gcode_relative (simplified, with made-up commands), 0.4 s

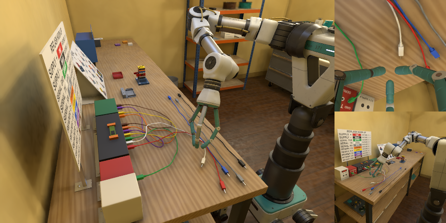R 542 15 80, 35 36 -86, -32 91 25, 20, tips 0 -16 200, 14 8 199, -14 8 199. Base. Camera 836 505 567, -28 -80 -53, -94 33 0

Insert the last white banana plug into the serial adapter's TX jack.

G91 G1 X-10.8 Y5.8 Z-26.0 A-0.2 B0.0 C1.7 S20.4
